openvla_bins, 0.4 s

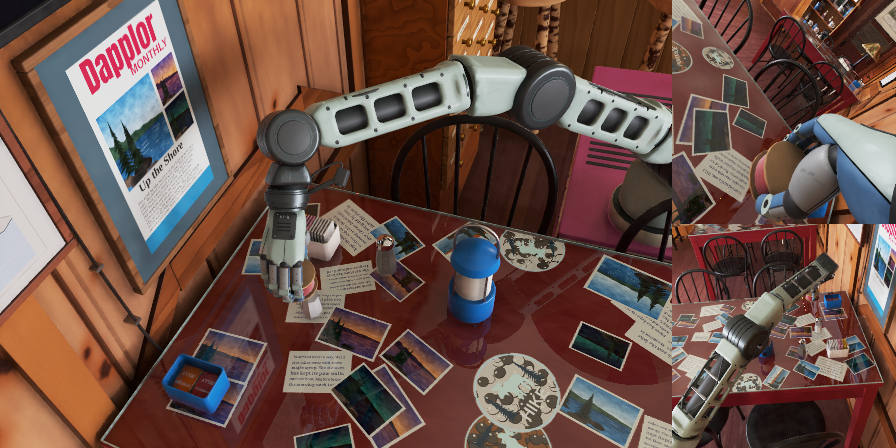R -56 83 912, 8 69 71, -14 72 -68, 50, tips 13 9 104, 18 71 105, 3 72 105, -11 68 102, -23 68 92. Camera 1649, -9 -70 -71

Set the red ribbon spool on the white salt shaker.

125 100 157 128 128 128 110 128 128 128 128 128 128 128 128 128 128 128 128 128 128 128
